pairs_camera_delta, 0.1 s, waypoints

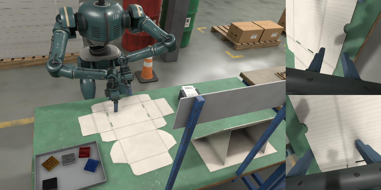R -180 56 1276, -8 77 63, 39 61 -69, 101. L -87 -11 1337, 17 98 13, -37 -6 93, 40. Base. Camera 1679, 9 -76 -65

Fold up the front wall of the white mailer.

R: position x=-1 y=+8 z=+6 rotation rx=+1.2 ry=-0.3 rz=+0.4 grip=+1 | L: position x=+0 y=+1 z=+0 rotation rx=+0.1 ry=+0.0 rz=+0.1 | base forward=+0 left=+0 turn_left=+0.0
